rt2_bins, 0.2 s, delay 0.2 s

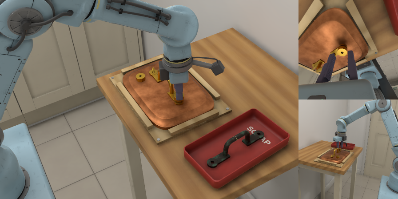R 546 -106 68, 0 0 -100, -41 -91 0, 33. Camera 198 -744 709, 29 69 -67, 89 -45 -8

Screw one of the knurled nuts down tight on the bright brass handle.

0 128 129 119 128 128 128 139
